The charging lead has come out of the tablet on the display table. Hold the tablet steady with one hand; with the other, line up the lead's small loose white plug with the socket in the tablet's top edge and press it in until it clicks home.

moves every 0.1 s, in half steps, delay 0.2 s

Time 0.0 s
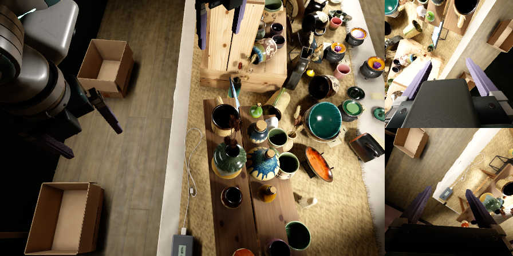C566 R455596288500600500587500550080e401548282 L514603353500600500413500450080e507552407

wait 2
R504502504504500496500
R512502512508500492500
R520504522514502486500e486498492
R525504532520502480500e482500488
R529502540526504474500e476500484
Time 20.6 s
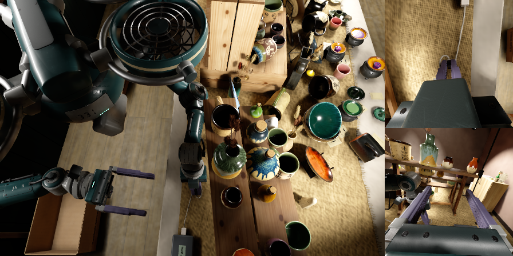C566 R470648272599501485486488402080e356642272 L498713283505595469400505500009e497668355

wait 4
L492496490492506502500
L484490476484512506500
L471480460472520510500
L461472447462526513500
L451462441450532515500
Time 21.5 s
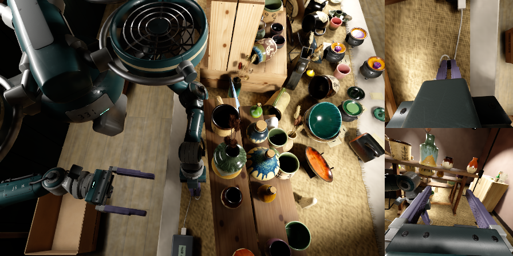C566 R470648272599501485486488402080e356642272 L497713281503594465400504503009e497669356

L447454439444534517500
L445448443438532517500
L447444451436526515500
L451440465436520513500
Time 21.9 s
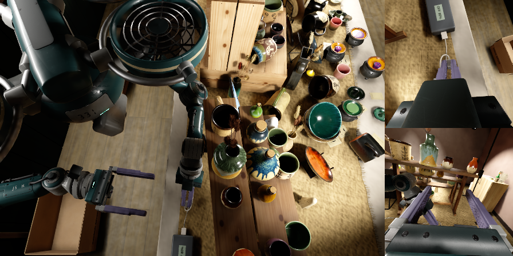C566 R470648272599501485486488402080e356642272 L488706270484579440403498523009e497672360

L456440479438514513500
L470450492448506509500
L482464500462500505500
L490478502
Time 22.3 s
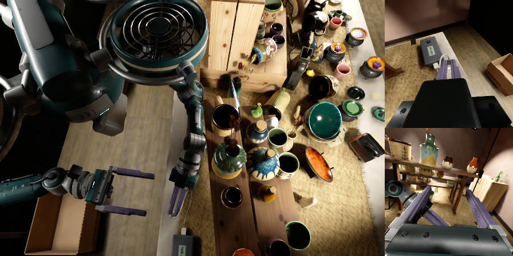C566 R470648272599501485486488402080e356642272 L478695263467547418407501537009e494679367

L496490500492500502500
hold
L500502500500500500500
L500502500
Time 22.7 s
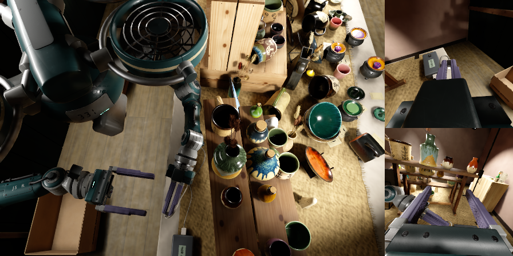C566 R470648272599501485486488402080e356642272 L476690263466531411407505537009e492682371

hold
hold
L510494504490496500500
L522486510480492498500
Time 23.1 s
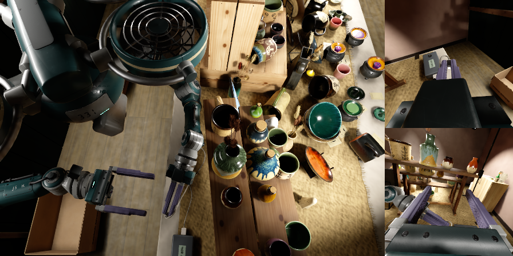C566 R470648272599501485486488402080e356642272 L476690263466531411407505537009e492682371

L540474525466482495500
L551464539456472493500
L559456557452462489500
R500500502 L559452571452456485500e453526585
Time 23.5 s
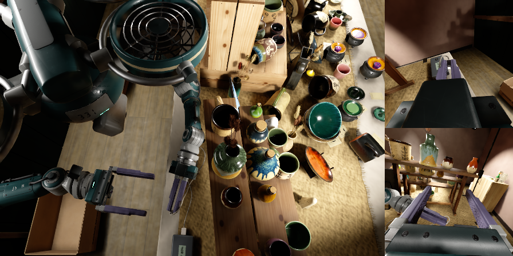C566 R470648272599501485486488402080e356642272 L481687266474517405405511528009e491684376

R508502514502498500500 L553450583456450483500e439524583
R515504530502496500500 L548450593460446481500
R527506552504492500500 L542450603464442479500
R537508571506490500500 L538448607468442477500
